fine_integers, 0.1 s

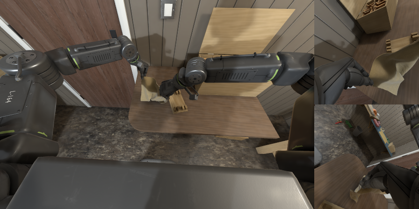R 439 -28 191, 24 -7 -97, -7 99 -9, 0, tips 12 38 105, 21 38 104, 5 44 107, -9 36 47, -18 35 43. L 585 110 178, -18 13 -98, -79 58 22, 0, tips 14 -33 106, 15 -43 106, 5 -36 104, -8 -36 47, -18 -35 43. Base. Head 3 57. Camera 124 4 610, 54 3 -84, 5 -100 0
43860,-2841,19079,-1204,28927,-1112,0,1203,3767,10507,2086,3812,10423,523,4352,10656,-862,3638,4720,-1833,3543,4273,58481,10999,17847,13651,-26939,-2980,0,1435,-3317,10620,1529,-4275,10551,519,-3574,10416,-835,-3591,4692,-1822,-3496,4253,0,0,0,513,10017

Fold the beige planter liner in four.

42706,-3280,21224,-1554,28923,-811,0,1491,5965,9631,1649,3138,10082,434,3243,10023,-892,3577,4678,-1803,3545,4277,58276,10028,20065,12278,-28498,-2972,0,1469,-5809,9654,1644,-2933,9984,409,-2939,10047,-852,-3552,4722,-1776,-3462,4295,6,-20,-1,513,10014
